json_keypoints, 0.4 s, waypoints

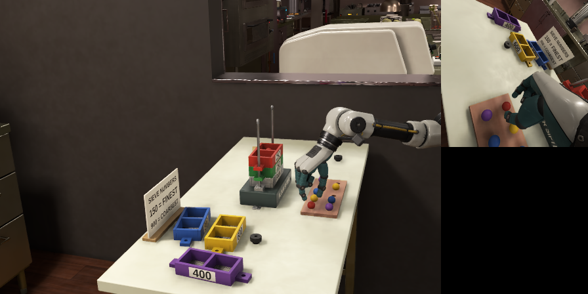R 472 -278 812, 0 0 -100, 97 26 0, 19, tips 15 23 125, 15 71 126, 6 43 74, -10 40 66, -21 39 60. Base. Camera 880 961 1375, -12 -94 -31, -99 14 -5
{"arm": {"points": [471.8, -277.3, 932.1, 453.3, -282.5, 812.0, 490.8, -272.6, 812.1], "thumb": [15.1, 23.2, 124.8], "index": [15.0, 70.6, 125.6], "middle": [6.2, 43.5, 73.9], "ring": [-10.0, 40.5, 65.8], "little": [-21.2, 38.8, 59.6]}, "base": [0.0, 0.0, 0.000]}

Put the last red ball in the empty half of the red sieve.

{"arm": {"points": [472.4, -277.9, 906.0, 453.9, -283.2, 786.0, 491.8, -273.2, 786.1], "thumb": [15.3, 22.6, 124.7], "index": [14.9, 71.2, 125.6], "middle": [6.3, 43.6, 73.3], "ring": [-10.1, 40.6, 65.4], "little": [-21.3, 39.2, 59.2]}, "base": [0.0, 0.1, 0.000]}
